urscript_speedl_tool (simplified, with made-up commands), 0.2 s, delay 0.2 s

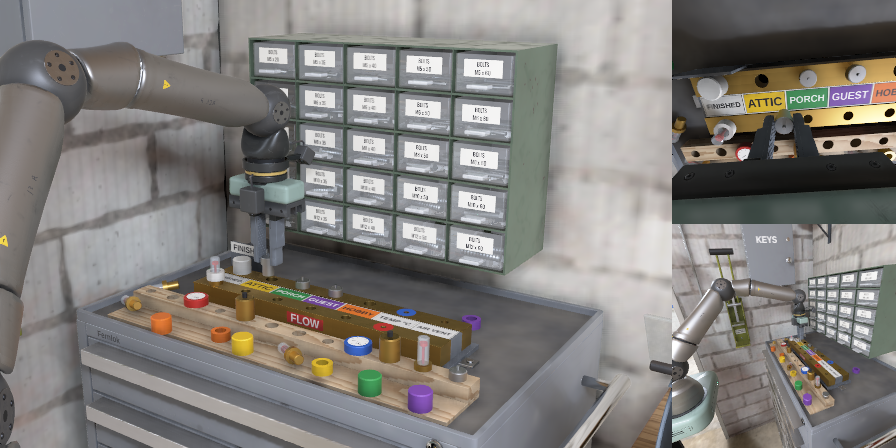R -105 406 1217, 0 100 0, 83 0 -56, 21. Camera 493, 0 28 96, 100 0 0

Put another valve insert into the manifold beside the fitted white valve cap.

speedl(in_tool([0.052, -0.037, 0.038, 0.00, 0.00, 0.00]), a=5)
rq_move(225)
